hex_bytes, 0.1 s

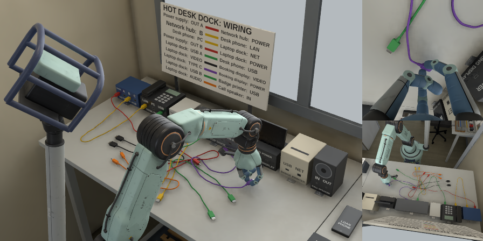R 158 1138 1208, 4 100 2, 79 -4 61, 21, tips 0 28 102, 11 6 146, -13 7 147. Base. Camera 1179, -4 58 81, 100 7 0

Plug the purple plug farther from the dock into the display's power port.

7E57807F37F87F591CF5B800800800800800800800800800800800800
